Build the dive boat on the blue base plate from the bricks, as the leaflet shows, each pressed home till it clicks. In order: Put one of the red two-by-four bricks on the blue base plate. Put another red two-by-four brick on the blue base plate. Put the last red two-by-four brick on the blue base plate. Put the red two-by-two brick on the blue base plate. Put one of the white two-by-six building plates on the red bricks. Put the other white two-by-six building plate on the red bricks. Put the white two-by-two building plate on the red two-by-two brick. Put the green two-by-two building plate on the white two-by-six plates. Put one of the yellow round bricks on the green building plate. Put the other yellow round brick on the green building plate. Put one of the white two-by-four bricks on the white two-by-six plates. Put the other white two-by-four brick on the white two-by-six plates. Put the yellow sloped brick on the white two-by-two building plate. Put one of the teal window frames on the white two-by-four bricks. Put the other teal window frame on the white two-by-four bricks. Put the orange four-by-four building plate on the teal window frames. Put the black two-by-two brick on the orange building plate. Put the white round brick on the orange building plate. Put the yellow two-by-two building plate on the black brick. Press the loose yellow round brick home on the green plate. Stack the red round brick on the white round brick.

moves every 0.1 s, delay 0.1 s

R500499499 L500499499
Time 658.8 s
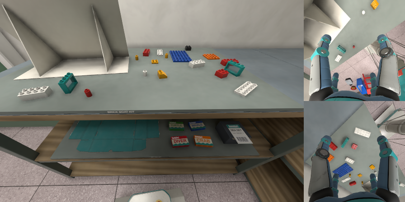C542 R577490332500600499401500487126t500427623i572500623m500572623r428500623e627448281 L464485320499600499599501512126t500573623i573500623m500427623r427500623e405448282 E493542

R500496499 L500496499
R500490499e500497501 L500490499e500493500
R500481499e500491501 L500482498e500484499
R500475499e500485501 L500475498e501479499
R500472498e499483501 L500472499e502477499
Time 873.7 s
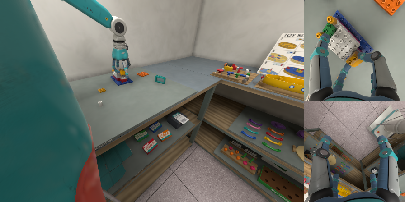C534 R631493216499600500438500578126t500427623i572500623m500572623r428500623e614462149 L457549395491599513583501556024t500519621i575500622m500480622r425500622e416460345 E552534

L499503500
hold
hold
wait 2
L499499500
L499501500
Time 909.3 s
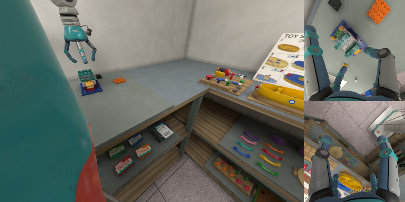C534 R631493216499600500438500578126t500427623i572500623m500572623r428500623e614462149 L423528374499600499582502557058t500537622i595500609m500465622r408500612e396436319 E552534

L537531530501494499500
L538535530501494499500t500502500
L537535530501494499500
L534532526501495499500
L528526522501496500500
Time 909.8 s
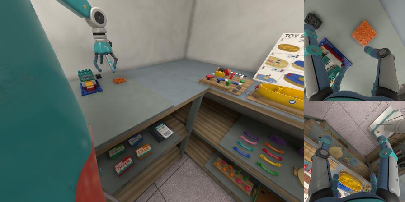C534 R631493216499600500438500578126t500427623i572500623m500572623r428500623e614462148 L442544389500600499576501565063t500538623i597500608m500462623r408500612e408452338 E552534

L519518515
L511510509501499500500
L505503504
hold
hold
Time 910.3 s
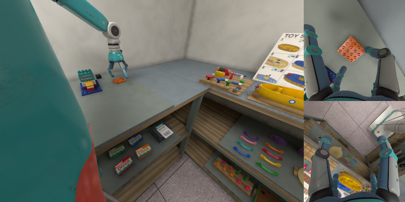C534 R631493216499600500438500578126t500427623i572500623m500572623r428500623e614462148 L452553397499600500573500568063t500539623i597500608m500462623r408500612e416462345 E552534

L499499499
hold
L496499500
L494500501
L493505502
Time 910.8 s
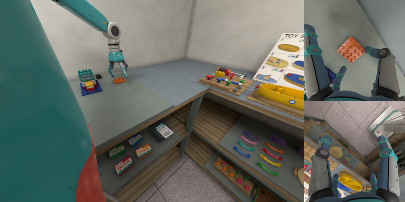C534 R631493216499600500438500578126t500427623i572500623m500572623r428500623e614462148 L451553397499600500573500568063t500539623i597500608m500462623r408500612e416462345 E552534

L493511502500501499500
L495515501e504507503
L498516500e506508504
L500512500e505507503
L499507500e505504503
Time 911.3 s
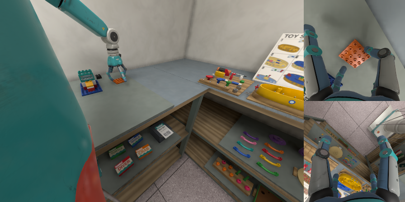C534 R631493216499600500438500578126t500427623i572500623m500572623r428500623e614462148 L449561397500600500574500567063t500539623i597500608m500462623r408500612e418466346 E552534

L500502500e503502502
R499498499
hold
hold
hold
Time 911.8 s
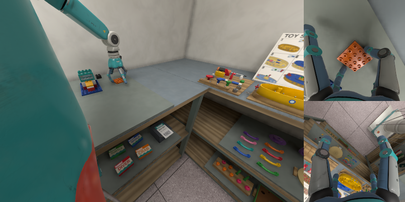C534 R631493215499600500438500578126t500427623i572500623m500572623r428500623e614462148 L449562398500600500574500567063t500539623i597500608m500462623r408500612e418466347 E552534

hold
Lt500495500m500505500r496500496
hold
Lt500495500m500505500
Lt500495500m500506500
Lt500497499m500504499
Lt500494498i497500503m500510497r497500498
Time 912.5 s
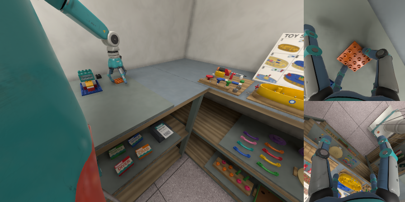C534 R631493215499600500438500578126t500427623i572500623m500572623r428500623e614462148 L449562398500600500574500567052t500532623i597500608m500467624r408500612e418466347 E552534

Lt500493498i495500504m500511497r499500499
Li495500504r501500500
Li496500504m500510498r502500502
Lt500493499i495500504m500512497r505500504
L500497500t500493498i495500504m500513496r505500504
